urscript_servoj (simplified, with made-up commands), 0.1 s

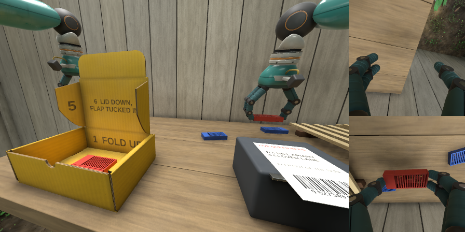R joints 98 73 -69 100 84 -82 -32, 570 -268 89, 21 -4 -98, 14 99 0, 76, tips 0 -48 146, 12 45 146, -12 44 147. L joints 99 73 -64 76 86 -92 -64, 613 375 129, 12 9 -99, -1 100 9, 104, tips 0 61 146, 12 -61 147, -12 -60 147. Torso joints 413. Base. Head 3 14. Camera 193 5 173, 97 5 -24, 5 -100 0
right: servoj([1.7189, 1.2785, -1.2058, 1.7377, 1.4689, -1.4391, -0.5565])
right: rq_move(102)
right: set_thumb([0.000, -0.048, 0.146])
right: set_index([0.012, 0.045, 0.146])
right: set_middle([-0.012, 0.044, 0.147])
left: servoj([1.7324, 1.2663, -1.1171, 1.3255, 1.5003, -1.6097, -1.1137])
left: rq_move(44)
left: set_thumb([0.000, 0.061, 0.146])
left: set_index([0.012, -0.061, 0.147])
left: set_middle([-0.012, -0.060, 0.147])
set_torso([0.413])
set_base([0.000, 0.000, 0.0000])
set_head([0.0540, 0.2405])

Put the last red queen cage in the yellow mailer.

right: servoj([1.7450, 1.2888, -1.1851, 1.8721, 1.4887, -1.4966, -0.4232])
right: rq_move(133)
right: set_thumb([0.000, -0.039, 0.146])
right: set_index([0.012, 0.039, 0.146])
right: set_middle([-0.012, 0.035, 0.147])
left: rq_move(43)
